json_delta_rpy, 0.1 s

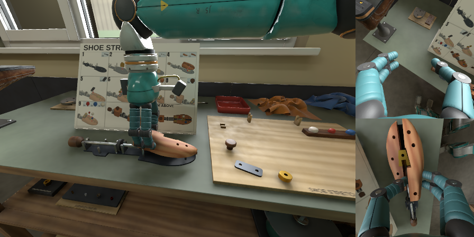R 466 20 67, -7 -1 -100, -96 26 6, 24, tips 0 -19 145, 12 22 146, -12 20 146. L 505 349 259, 60 16 -78, 26 -97 0, 69, tips 0 44 145, 12 -43 147, -12 -43 147. Base. Head -7 28. Camera 196 -11 254, 88 -11 -46, -12 -99 0

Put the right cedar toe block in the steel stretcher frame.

{"right": {"position": {"x": 0.6, "y": 0.2, "z": 0.2}, "grip": 0.21, "thumb": {"thumb_x": 0.0, "thumb_y": -2.3, "thumb_z": 0.2}}}
